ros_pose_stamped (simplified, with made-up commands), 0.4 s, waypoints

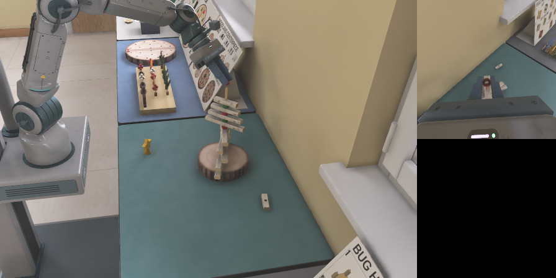R 639 -61 342, 53 -47 -70, -66 -75 1, 18. Camera 384 -1112 910, 15 79 -59, 98 -18 2
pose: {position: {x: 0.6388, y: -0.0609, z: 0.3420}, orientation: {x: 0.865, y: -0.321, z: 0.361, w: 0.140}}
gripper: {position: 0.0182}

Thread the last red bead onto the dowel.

pose: {position: {x: 0.6393, y: -0.0613, z: 0.3365}, orientation: {x: 0.864, y: -0.321, z: 0.361, w: 0.139}}
gripper: {position: 0.0104}
